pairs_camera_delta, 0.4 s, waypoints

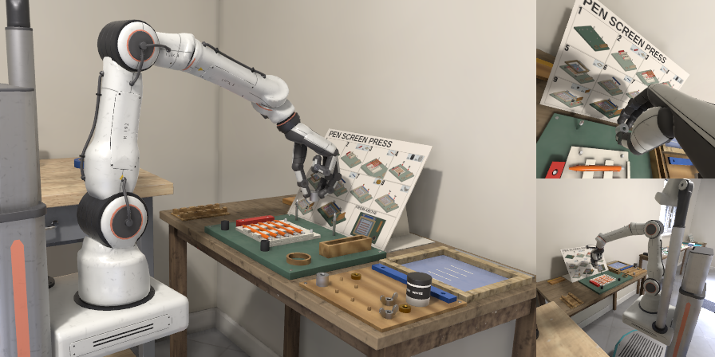R 124 33 1562, -2 98 18, 97 -3 24, 16, tips 21 48 176, 34 84 178, 9 87 178, -14 61 80, -31 60 72. Base. Camera 455, 3 -98 -20

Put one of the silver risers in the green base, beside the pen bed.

position x=-40 y=-9 z=+85 rotation rx=+0.8 ry=-4.4 rz=-0.7 grip=-15 thumb thumb_x=+1 thumb_y=+12 thumb_z=-3 index index_x=-1 index_y=-5 index_z=-1 middle middle_x=+0 middle_y=-7 middle_z=-3 ring ring_x=+0 ring_y=+0 ring_z=+0 little little_x=+1 little_y=+0 little_z=+0
